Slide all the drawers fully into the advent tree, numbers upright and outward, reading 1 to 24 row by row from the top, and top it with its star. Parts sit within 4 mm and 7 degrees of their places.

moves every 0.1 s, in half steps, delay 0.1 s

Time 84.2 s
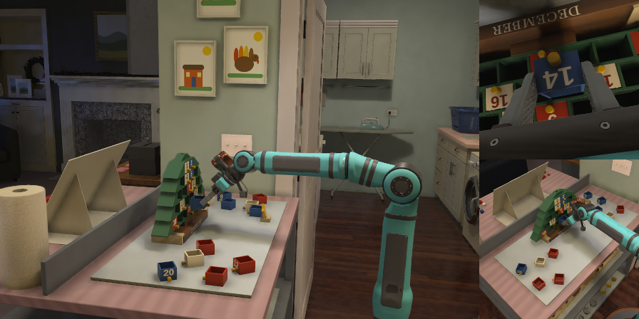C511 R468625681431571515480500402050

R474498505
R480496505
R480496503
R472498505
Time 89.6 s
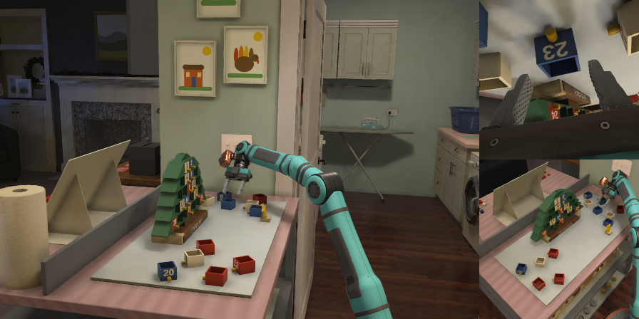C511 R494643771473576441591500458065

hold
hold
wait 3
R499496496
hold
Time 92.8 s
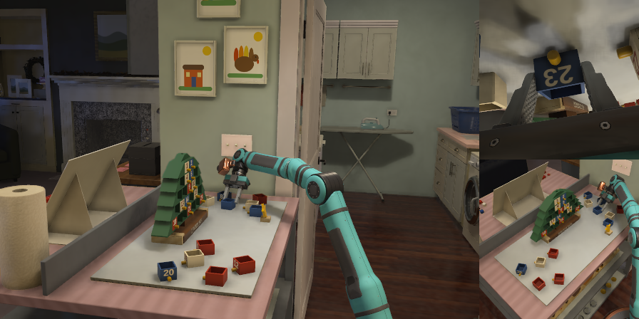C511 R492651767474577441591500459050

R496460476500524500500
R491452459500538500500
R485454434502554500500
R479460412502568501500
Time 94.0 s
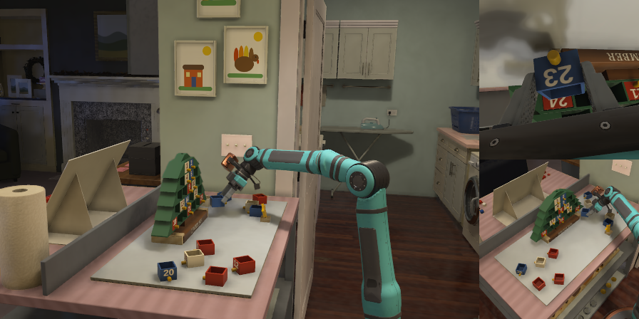C511 R483638731437577487519499402050

R471486423502554501500
R470488440500542500500
R476490465500526500500
R480494482
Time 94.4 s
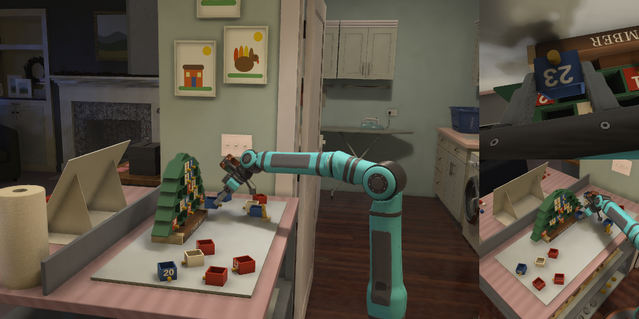C511 R478636718437577510485500401050

R490496493
hold
hold
hold
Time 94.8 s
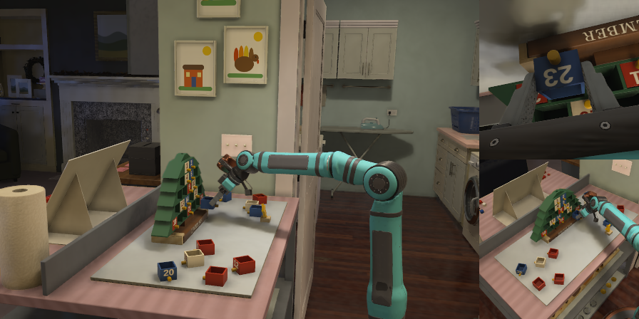C511 R475636716437577513480500402050

hold
R490498501500502500500
R482498505
R474500504
R476500505
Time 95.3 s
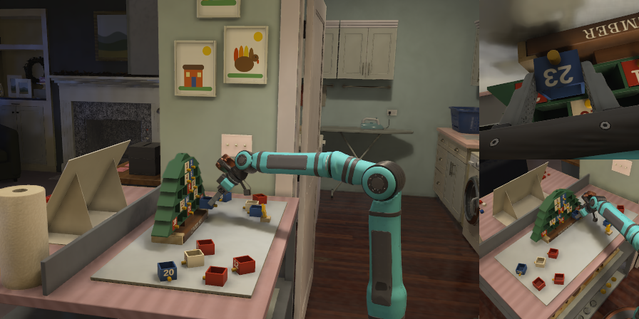C511 R473636716438577514479500402050

R478498503500500502500
R480496503
R474496505
R466496506
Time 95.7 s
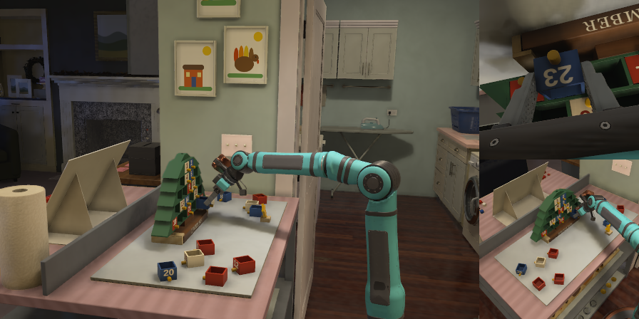C511 R469636717437577513479500402050

R464498506
R470498506
R482496503
hold
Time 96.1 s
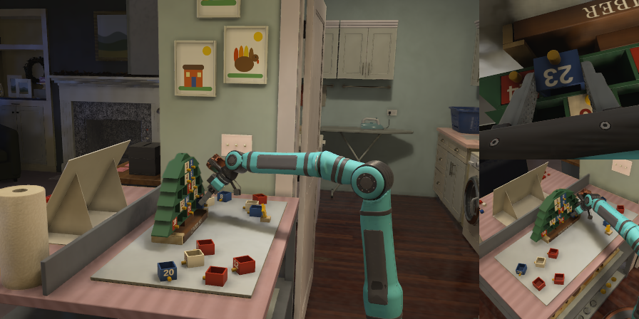C511 R463636719437577513479500402050

hold
hold
R502498498500500500510
R504498496500500500508
R518500495500500502500
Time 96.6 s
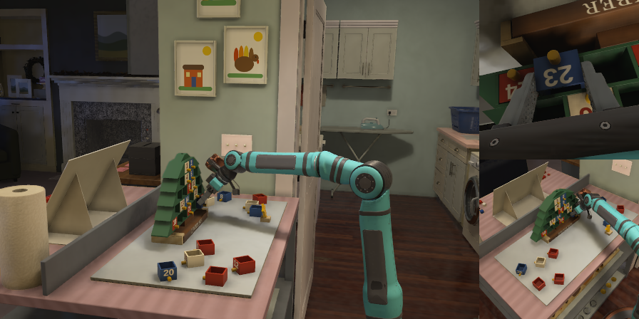C511 R463636719437576513479500402060

R532502492502500504500
R537502490502500506500
R529498492504500508500
R516498495502500508500
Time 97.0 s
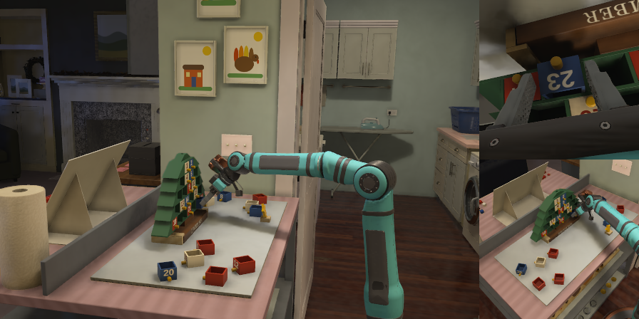C511 R466637718436575514479500402058

R506498498502500508463
R500498500502500506500
R494496500502500506500
R484496501
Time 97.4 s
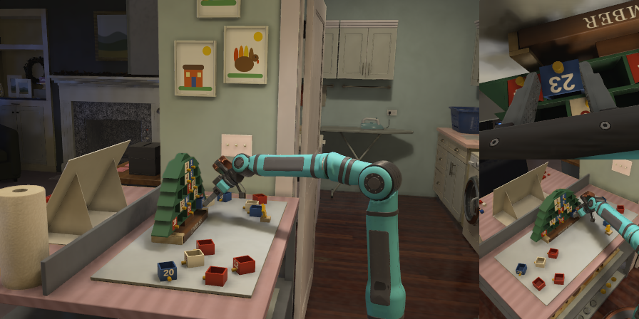C511 R468637718432572515479500402025

R472498503
R468498505
R468498505
R478498503
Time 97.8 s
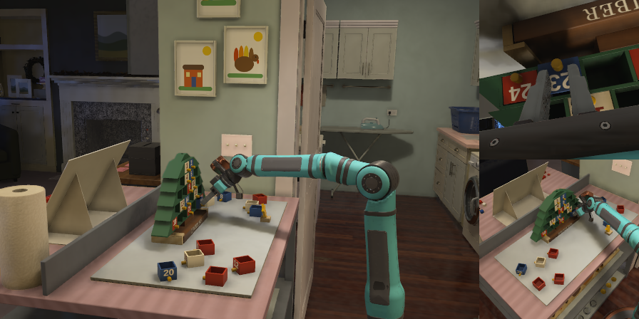C511 R464637718431571515479500402021

R486496502
hold
hold
hold
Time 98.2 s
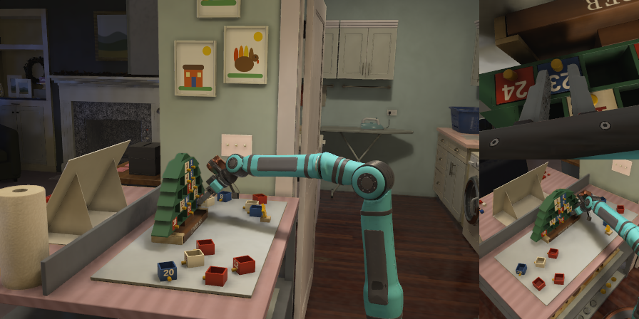C511 R461637719431571515479500402021

hold
R512498498500506500500
R526498501500514500504
R548496513500530498500
R564492532498546496508
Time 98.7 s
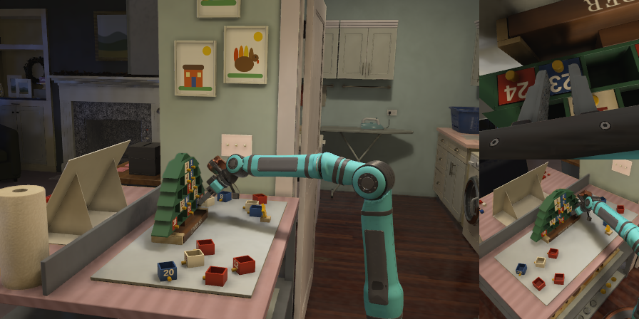C511 R463637719432571518475500403025

R574492561496566492500
R575490589495580490510
R574488614494592491500
R571486631493598492509
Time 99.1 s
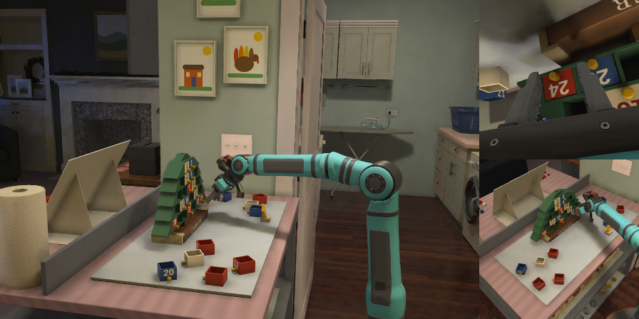C511 R473636727443574535447499415043

R569486640492602493500
R570486643490604492508
R566486643489604493500
R559486640491602495505
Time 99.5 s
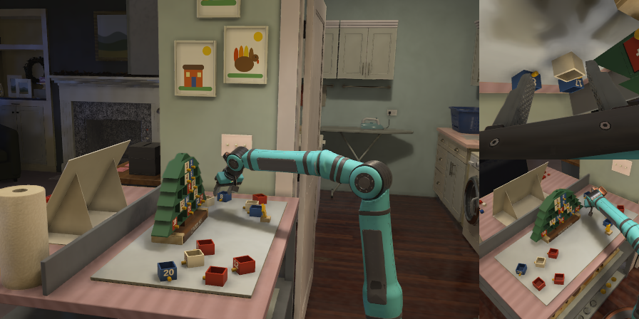C511 R486634752477579557407499464060

R534488635491596496500
R507490626492586498500
R473500611492574499500
R450512596494562499500
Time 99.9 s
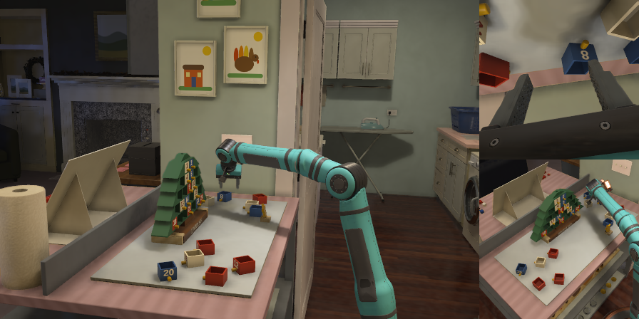C511 R491633775509583555401499516065

R442532572496550500500
R451546551496540500500
R469548528498530500500
R487542511498520500500
